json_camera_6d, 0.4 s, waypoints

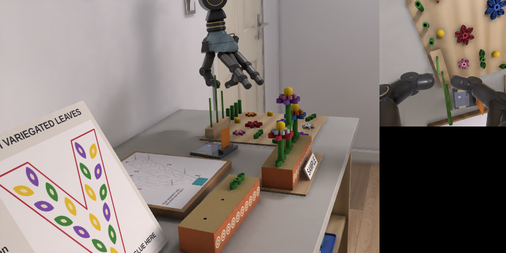R 105 -127 1424, 13 96 23, 70 7 -71, 25, tips 0 -25 158, 30 125 157, 0 23 160, -30 124 157. Camera 442, -7 -95 -29
{"arm": {"position": [0.105, -0.127, 1.424], "rotation": [0.702, -0.251, 0.666, 0.700, 0.075, -0.710], "gripper": 0.025, "thumb": [0.000, -0.025, 0.158], "index": [0.030, 0.125, 0.157], "middle": [0.000, 0.023, 0.160], "ring": [-0.030, 0.124, 0.157]}}

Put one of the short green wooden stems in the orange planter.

{"arm": {"position": [0.105, -0.094, 1.437], "rotation": [0.702, -0.251, 0.666, 0.700, 0.075, -0.710], "gripper": 0.015, "thumb": [0.000, -0.019, 0.158], "index": [0.030, 0.125, 0.157], "middle": [0.000, 0.016, 0.160], "ring": [-0.030, 0.124, 0.157]}}
